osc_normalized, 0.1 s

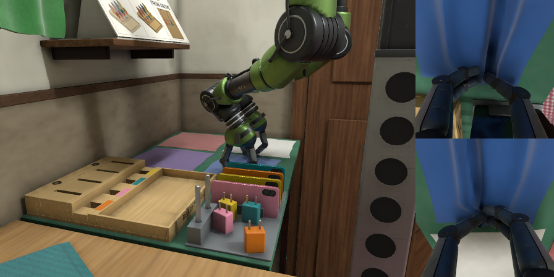R 290 -118 17, 0 0 -100, 99 16 0, 0, tips 0 -5 141, 12 5 144, -12 7 145. L 260 74 15, 1 0 -100, -99 -16 -1, 5, tips 0 6 142, 12 -16 145, -12 -17 145. Base. Camera -75 903 350, 45 -86 -25, -88 -47 -1

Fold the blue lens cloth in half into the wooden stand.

[0.000, 0.000, 0.000, 0.000, 0.000, 0.000, 1.00, 0.000, 0.000, 0.000, 0.000, 0.000, 0.000, 0.000, 0.000, 0.000, 0.000, 0.000, 0.000, 0.000, 0.000, 0.000, 0.00, 0.000, 0.042, -0.004, 0.000, -0.025, 0.000, 0.000, -0.024, -0.001, 0.000, 0.000, 0.000]
